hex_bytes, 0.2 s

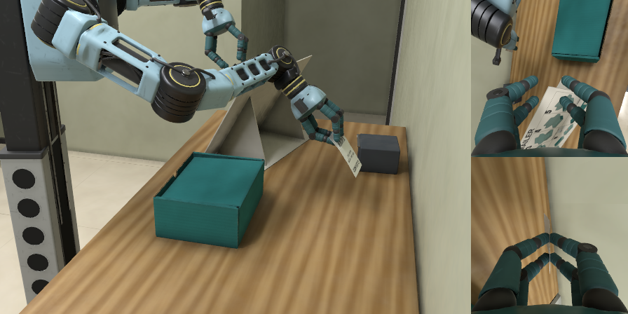R 238 443 1153, 65 71 -28, 65 -71 -29, 0, tips 19 -6 130, 19 6 130, -19 6 131, -19 -6 131. L -8 308 1346, 36 85 -39, -90 42 8, 33, tips 19 25 131, 19 -25 131, -19 -25 131, -19 25 131. Base. Camera 636, 0 40 92, 100 -1 0

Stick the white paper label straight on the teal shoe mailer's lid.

7F58017FD800800800FFF80080080080080080080080080080080080080C803800800800800B4580080080080080080080080080080080080059A6436F8
